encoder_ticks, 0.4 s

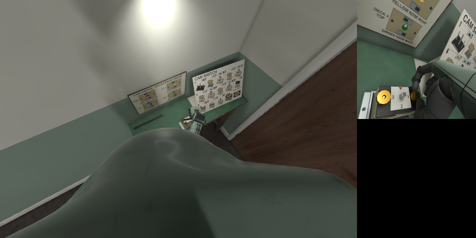R joints 33 -1 94 12 -57 -19, 523 -229 72, 3 -1 -100, 95 -31 3, 1, tips 10 41 129, 35 70 131, 8 54 84, -13 49 74. Torso joints 805. Camera 91 -13 965, 44 -10 -89, -22 -98 0
2429,2041,3123,2180,1403,1834,1,10,41,129,35,70,131,8,54,84,-13,49,74,805

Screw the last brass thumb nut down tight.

2429,2041,3121,2180,1404,1833,0,22,46,125,29,65,127,8,54,83,-14,49,75,805
